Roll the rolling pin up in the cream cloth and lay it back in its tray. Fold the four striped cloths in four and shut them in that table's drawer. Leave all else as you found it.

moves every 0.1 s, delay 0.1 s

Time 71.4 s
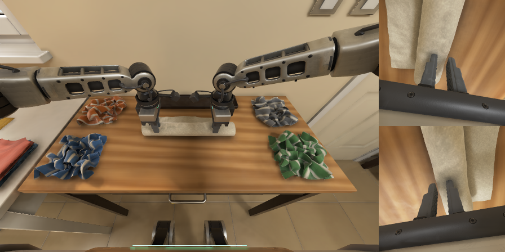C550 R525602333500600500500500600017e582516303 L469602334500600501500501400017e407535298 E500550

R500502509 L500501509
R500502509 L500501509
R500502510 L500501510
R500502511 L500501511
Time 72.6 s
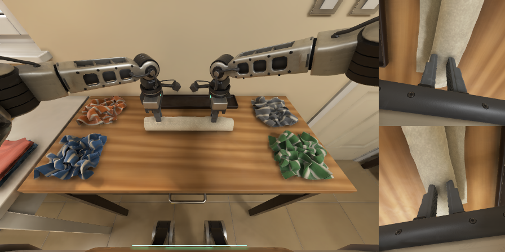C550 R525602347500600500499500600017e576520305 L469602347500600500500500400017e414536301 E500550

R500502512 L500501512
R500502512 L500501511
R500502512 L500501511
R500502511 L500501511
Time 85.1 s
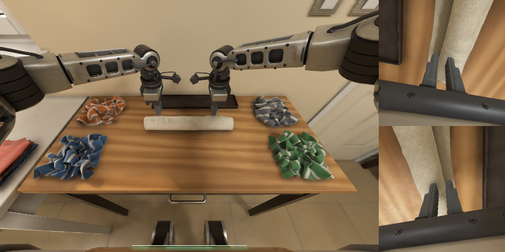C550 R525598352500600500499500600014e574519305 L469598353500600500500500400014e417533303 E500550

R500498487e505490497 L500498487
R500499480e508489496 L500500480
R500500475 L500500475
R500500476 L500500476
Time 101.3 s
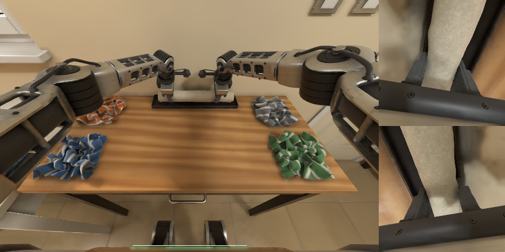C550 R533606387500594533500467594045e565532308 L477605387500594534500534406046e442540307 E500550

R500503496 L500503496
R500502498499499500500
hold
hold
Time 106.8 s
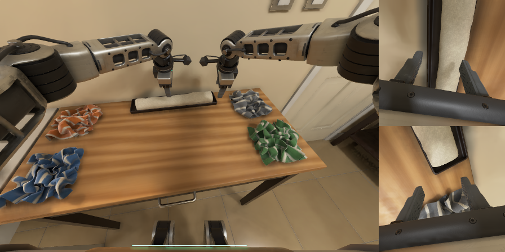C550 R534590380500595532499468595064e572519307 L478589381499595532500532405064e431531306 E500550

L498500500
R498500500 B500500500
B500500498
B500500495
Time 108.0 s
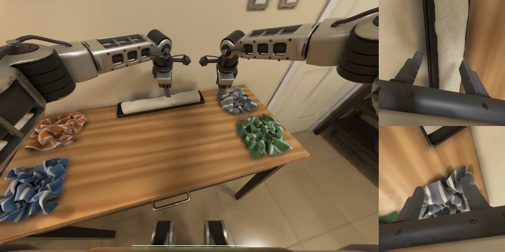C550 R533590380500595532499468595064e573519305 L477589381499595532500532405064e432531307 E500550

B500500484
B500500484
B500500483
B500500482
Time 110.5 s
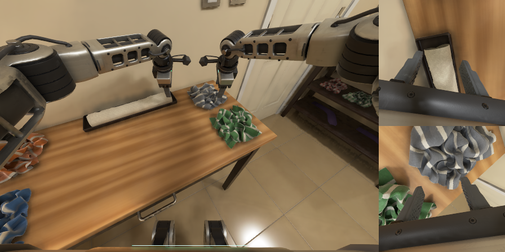C550 R533590380500595532499468595064e573519306 L477589381499595532500532405064e432531307 E500550

B500500496
B500500496
B500500495
B500500494
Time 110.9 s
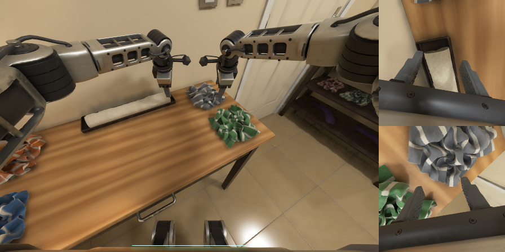C550 R533590380500595532499468595064e573519305 L477589381499595532500532405064e432531307 E500550

B500500493
B500500493
B500500493
B500500492
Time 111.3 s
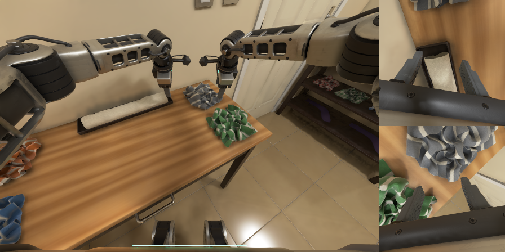C550 R533590380500595532499468595064e573519306 L477589381499595532500532405064e432531307 E500550

B500500492
B500500492
B500500492
B500500491
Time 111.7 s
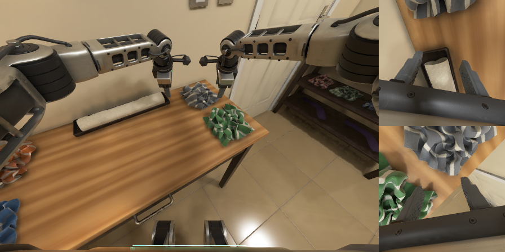C550 R533590380500595532499468595064e573519306 L477589381500595532500532405064e432531307 E500550

B500500506
B501500520
B501500520
hold
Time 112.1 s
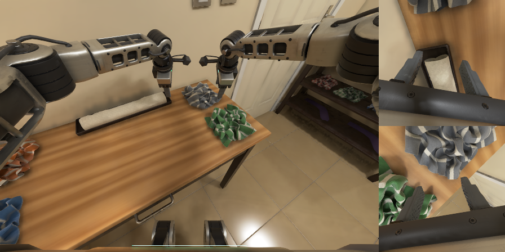C550 R533590380500595532499468595064e574519304 L477589380499595532500532405064e433531307 E500550

hold
hold
hold
hold
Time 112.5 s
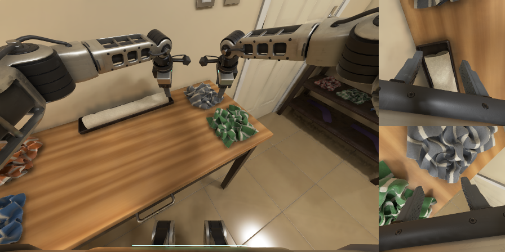C550 R533590380500595532499468595064e573519305 L477589381500595532500532405064e432531307 E500550

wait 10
B500500503
B500500507
B500500509
B500500507
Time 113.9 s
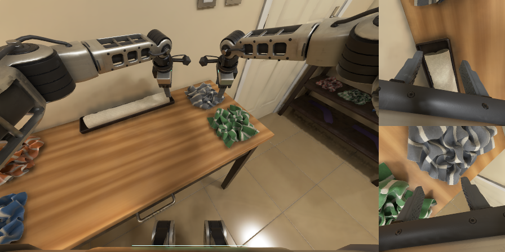C550 R533590380500595532499468595064e573519305 L477589381499595532500532405064e432531307 E500550

B499500498
B493500496
B485500498
B483500500
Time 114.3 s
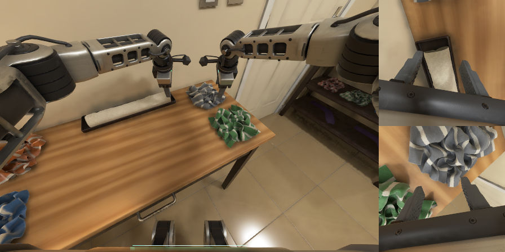C550 R533590380500595532499468595064e573519305 L477590380499595532500532405064e432531307 E500550

B490500500
hold
hold
hold
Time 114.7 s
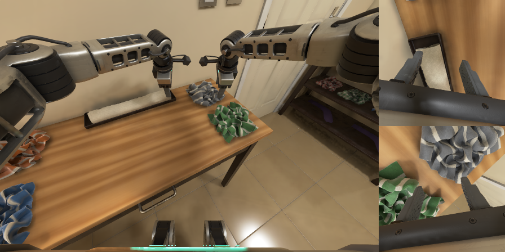C550 R533590380500595532499468595064e573519306 L477589381499595532500532405064e432531307 E500550

hold
hold
hold
R505499498499499500497 L506500494499500500497
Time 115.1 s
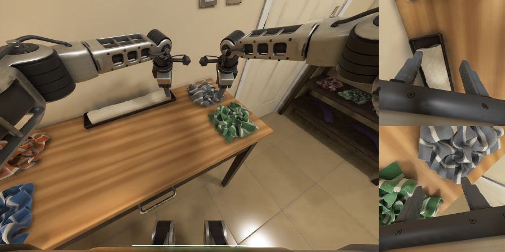C550 R533590380500595532499468595064e573519305 L477589381499595532500532405064e432531307 E500550

R511498496498498500494 L513501486497500499494
R517498495497497500500 L518501481495501499500
R519498495496497499496 L521501478494501498497
R521497494496496499500 L524501475494501498500
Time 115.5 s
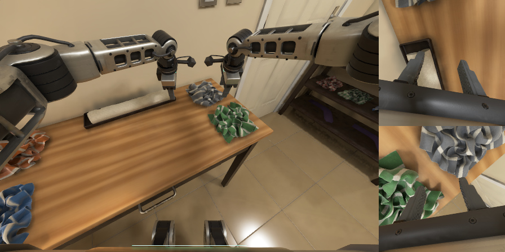C550 R539589378500596529496471596053e577519304 L483590374501596527500527404055e433531307 E500550

R524496493496496499497 L527501472493501498497
R526497491495496499500 L529501470493501498500
R527497491494495499496 L530501469493501498497
R528496491494495499500 L531502468492501498500
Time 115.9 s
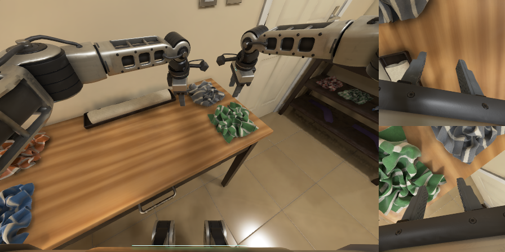C550 R551588375500598521488479597047e585519301 L497590360505599516499516401049e437531308 E500550

R529496491494495499497 L531502469492501498497
R529497491494495499500 L531502469493502498500
R529497492494495500496 L530501470494501498497
R528496492495495499500 L529501472494501498500
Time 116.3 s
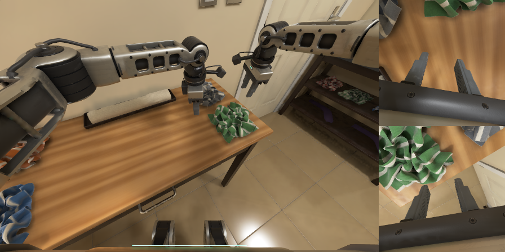C550 R562586371499599513481487597039e590519299 L509591348507600506498506400043e442532308 E500550

R528497491495496499497 L528502475495501498497
R526497492495496499500 L525503478497500499500
R524497493495496499497 L523503481498500500497
R521497493496496499500 L522505483
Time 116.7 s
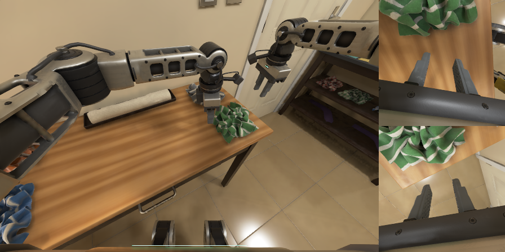C550 R574584368500600505474495597033e595519296 L521592337509600500497500400037e449533308 E500550

R518498494497497499496 L521507485
R514498496497498500500 L521510487
R511498497497498500500 L520513489500500499495
R507499498 L519514489
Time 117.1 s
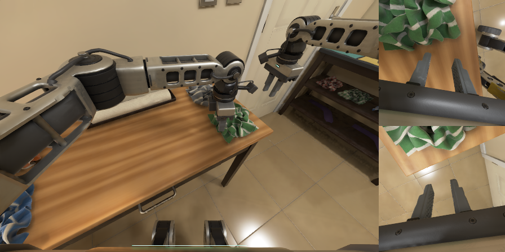C550 R582583365500600500470500595030e597519295 L530596330509600499497500400032e456535307 E500550

L517513490500500500500
R500500500 L514511493
L511509495
L506505497
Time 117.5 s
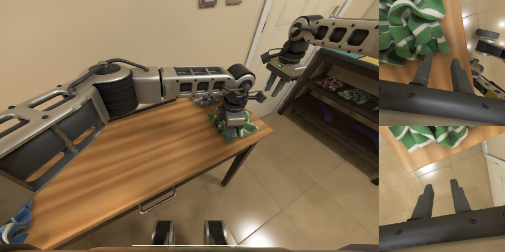C550 R583583365500600499469501595030e597519295 L537601327509600499497500400032e463538305 E500550

L501501499500500500497
hold
hold
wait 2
L501504500
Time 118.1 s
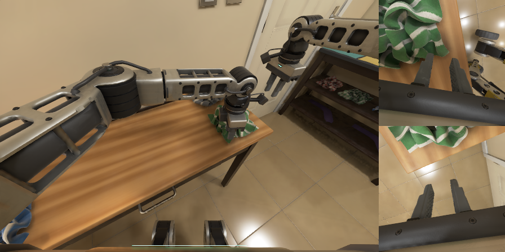C550 R583583365500600499469501595030e597519295 L538602326509600499497500400029e464539305 E500550

L501509500
L501513499
L501515499
L501516499
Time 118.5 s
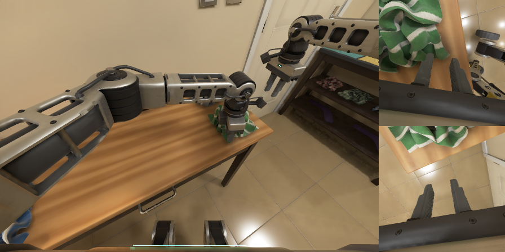C550 R583583365500600499469501595030e597519295 L539606326509600499497500400029e465541304 E500550

L501515500
L501512499
L501509499
L500505500
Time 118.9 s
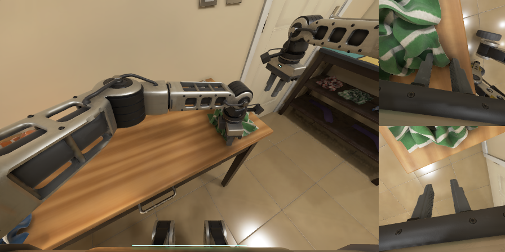C550 R583583365500600499469501595030e597519295 L539612325509600499497500400029e466544303 E500550

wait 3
L500501500
L500502500
L500503500
hold
L500503500500500500497
hold
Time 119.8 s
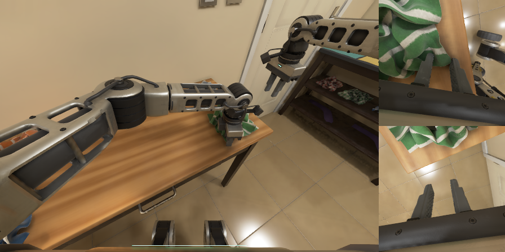C550 R583583365500600500469501595030e597519295 L539613326510600500497500400029e467545303 E500550

hold
hold
L500503500499500500496
hold
L500503499
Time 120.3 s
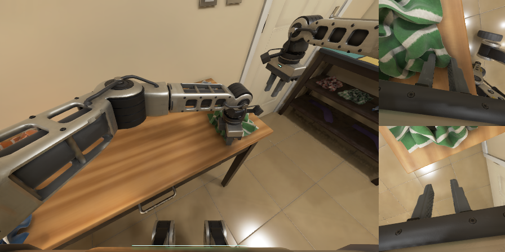C550 R583583365500600499469501595030e597519295 L539613326510600500497500400022e467545303 E500550

hold
L500503499500500500496
hold
L500503499499500500497
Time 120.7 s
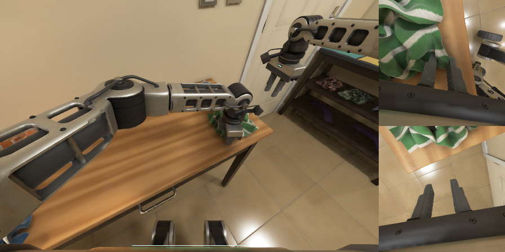C550 R583583365500600499469501595030e597519295 L539613326509600500497501400019e467545303 E500550

hold
L500503499499500500497
hold
L500504499
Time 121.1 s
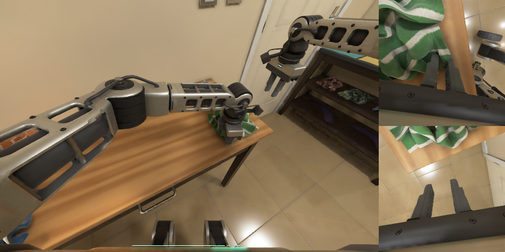C550 R583583365500600499469501595030e597519295 L539613326510600500497500400013e467545303 E500550

hold
L500504499500500500497
L500504499500500500506
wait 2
L500504498499500500505
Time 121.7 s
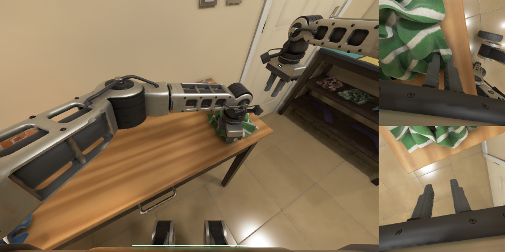C550 R583583365500600499469501595030e597519295 L539613326510600500497501400010e467545303 E500550

hold
hold
hold
L500503498499500500490
hold
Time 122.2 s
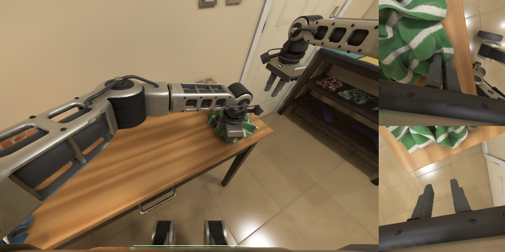C550 R583583365500600499469501595030e597519295 L539613326510600500497500400002e467545303 E500550

L500504499
hold
hold
L500503499
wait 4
R499502498500499500500 L498500498
R497504496500497500500 L497496498
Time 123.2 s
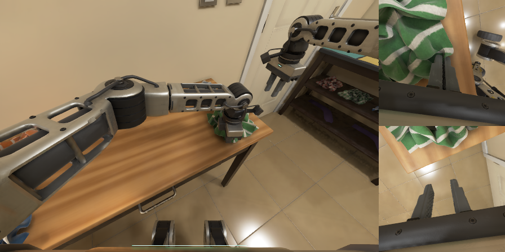C550 R583583365500600499469501595030e597519295 L539613326510600500497500400002e467545303 E500550

R496504494500496500500 L496492498
R495505493500495500500 L496491497
R495506491500494500500e506497495 L493493497
R494507490500494500500 L490496496500499501500
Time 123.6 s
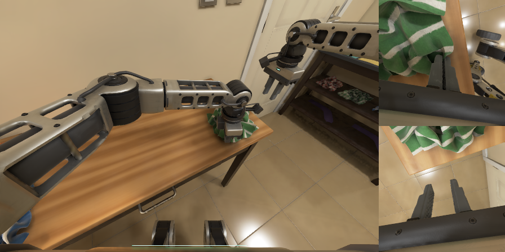C550 R581585362500600500463501593030e599519294 L537610324510600500497500400002e464543304 E500550

R493507490500493500500 L487498494500497501500
R494508490500493500500 L484499493499495501500
R494508489500493500500 L481498493499494502500
R493508488500492500500 L479498492500494502500
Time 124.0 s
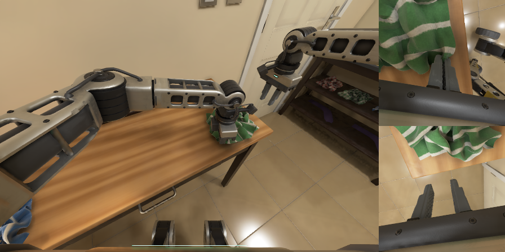C550 R578589357501600500453500588030e602519291 L531609322508600499503499400002e458542306 E500550

R493508488500492500500 L477498491500493502500
R492508489500493500500 L476499490499492502500
R493508489499493500500 L476499490499492503500
R494508489499493500500 L476499491499493503500
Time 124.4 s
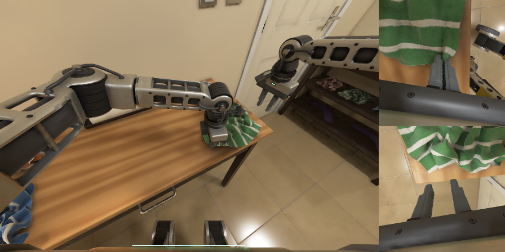C550 R575592352501600500443501582030e604520289 L520608318505600500514499401002e448541307 E500550

R494507490500493500500 L477499491500493503500
R494506491500494500500 L478499492500493502500
R494506492500495501500 L481499493499493502500
R495505493500495500500 L483500493499494502500
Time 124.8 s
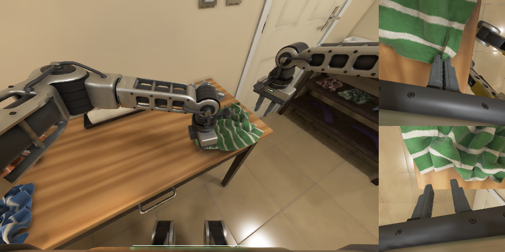C550 R572595348501600500435501576030e606520288 L510607314502600500525500403002e440540307 E500550

R497504494500496500500 L486500494500495502500
R497503496500497500500 L490499496500497501500
R498502498 L495500498
L498500500500499500500
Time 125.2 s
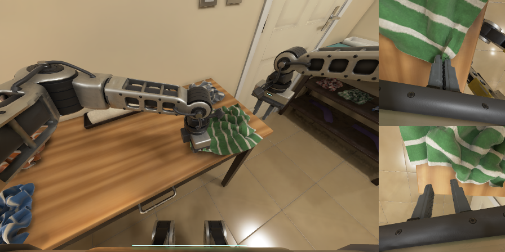C550 R571597346501600500431501573030e607521287 L505607312500600500531500405002e434539307 E500550

L500500500
hold
R500501499
R501504493499501500500
R501507485499502500500
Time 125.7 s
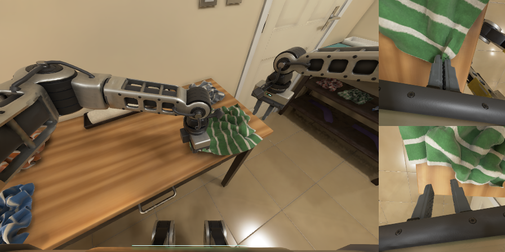C550 R570597345501600500431501573030e607521287 L505607312500600500531500405002e434539307 E500550

R502510479499503499500
R503512475498504499500e509498490
R502513474498505499500e508500491
R501513476498504499500
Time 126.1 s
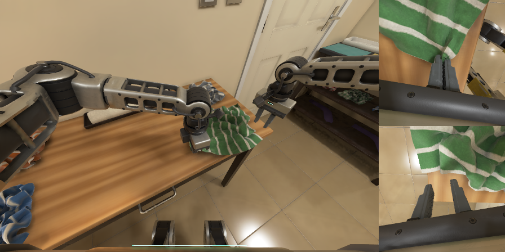C550 R571601337502600497435503576030e610521284 L505607312500600500531500405002e434539307 E500550

R502513481498503499500
R502512488499502499500
R501511494
R500510498
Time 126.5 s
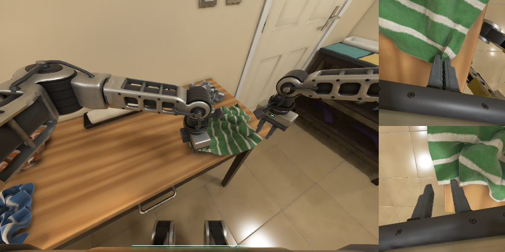C550 R572607329503600495438506579030e613523281 L505607312500600500531500405002e434539307 E500550

R499509500
R499508501
R500507501
R500505501
